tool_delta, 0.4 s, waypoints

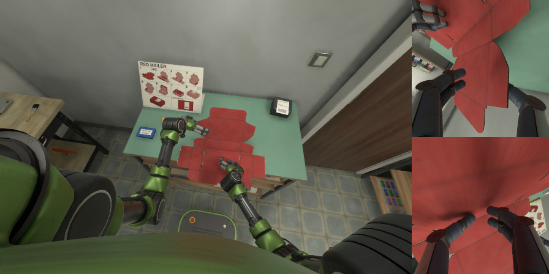R 120 912 356, -26 63 73, -94 -35 -4, 20, tips 0 -18 145, 12 20 147, -12 20 147. L -9 785 502, 76 63 16, -47 36 81, 54, tips 0 37 146, 12 -34 147, -12 -34 147. Base. Camera 935, 0 87 49, 100 0 0

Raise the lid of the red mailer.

R505498503500501501513t500486504i500500500m500500500 L537436468496524526497t500497500i500500500m500500500 B500500500
